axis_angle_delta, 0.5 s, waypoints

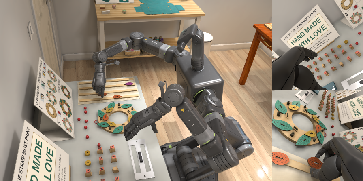R 546 -167 875, 0 4 -100, 15 99 4, 15, tips 15 25 125, 15 66 125, 6 43 70, -10 41 62, -21 39 56. L 425 384 1109, 2 0 -100, -100 0 -2, 96, tips 15 12 123, 21 -106 124, 4 -106 125, -13 -107 122, -28 -104 102. Base. Camera 597 1098 1898, -16 -77 -62, -98 17 3

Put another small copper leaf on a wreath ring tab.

right position: -7.1 18.7 1.2; rotation: 0.26 -0.06 0.96 8.1; gripper: 0.0; thumb: 0.0 0.5 0.0; index: 0.0 -0.4 -0.1; middle: 0.0 0.0 0.0; ring: 0.0 0.0 0.0; little: 0.0 0.0 0.1
left position: 0.0 0.1 -0.1; rotation: -1.00 0.00 0.09 0.1
base: 0.0 0.0 0.0
